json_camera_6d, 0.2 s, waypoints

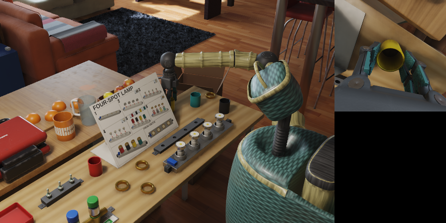R 11 -62 2063, 2 84 54, 46 -48 74, 56. Base. Camera 1120, -1 -84 -54
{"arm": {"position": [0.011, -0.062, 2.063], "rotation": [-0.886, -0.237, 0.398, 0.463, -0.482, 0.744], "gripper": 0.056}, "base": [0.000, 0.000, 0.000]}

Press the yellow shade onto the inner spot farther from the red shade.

{"arm": {"position": [0.011, -0.067, 2.059], "rotation": [-0.886, -0.237, 0.398, 0.463, -0.482, 0.744], "gripper": 0.046}, "base": [0.000, 0.000, 0.000]}
